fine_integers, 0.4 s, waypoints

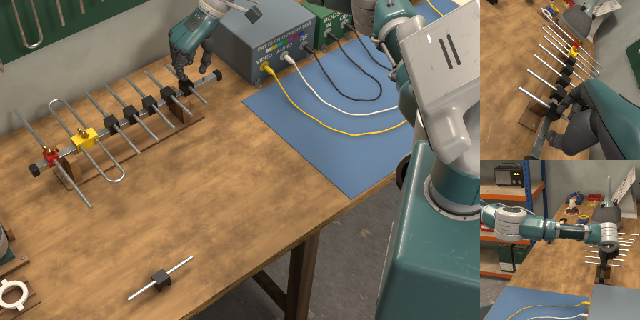R 567 -459 104, 4 3 -100, 58 81 5, 18, tips 15 22 124, 16 68 124, 6 43 74, -10 40 66, -21 39 60. Base. Camera 145 559 1086, 19 -63 -76, -96 -30 0
56747,-45924,10415,9536,29592,703,1825,1507,2220,12400,1567,6753,12364,646,4336,7431,-988,3991,6597,-2099,3889,5951,0,0,0

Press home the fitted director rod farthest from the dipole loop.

56331,-46331,9322,9540,29846,2,2425,1498,2166,12399,1469,7774,12718,640,4349,7456,-994,3992,6584,-2101,3896,5897,1,-2,-2
